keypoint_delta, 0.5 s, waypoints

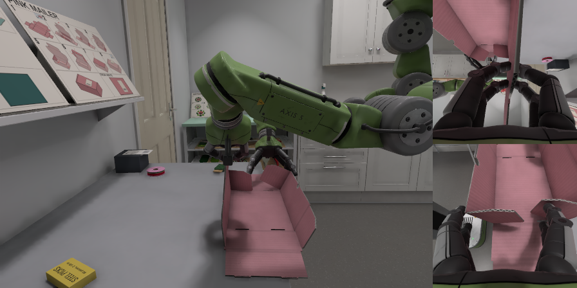R 168 302 850, -6 64 -76, -100 0 8, 126, tips 18 -74 146, 18 74 147, -18 74 146, -18 -74 147. L 29 160 633, 7 64 76, -99 -1 10, 0, tips 18 18 143, 18 4 141, -18 2 141, -18 15 144. Base. Camera 1215, -1 22 98, 100 4 0

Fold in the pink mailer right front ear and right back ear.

R462501494500499500500499499t500500500i500499500m500499500r500501500 L500508500502499500502499500t501486494i500520486m500521486r500473487 B500500500
